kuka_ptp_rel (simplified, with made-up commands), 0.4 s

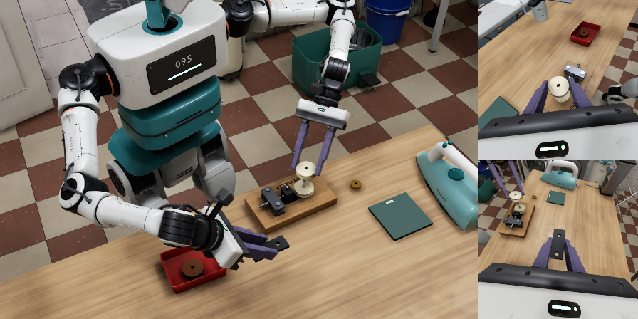R joints 75 30 -47 60 -83 87 -55, 625 -131 1060, 12 70 -71, 98 -17 0, 31. L joints 67 69 -71 121 -85 48 -19, 459 143 989, 31 -64 -70, -90 -44 0, 52. Torso joints 381. Base. Camera 1206 -596 2078, -57 41 -71, 61 79 -4

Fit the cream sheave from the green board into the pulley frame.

R: GRIP(0.4)
L: PTP_REL {A1 -1.51, A2 -0.14, A3 -0.84, A4 0.09, A5 -1.54, A6 -1.64, A7 -0.13}
L: GRIP(42.4)
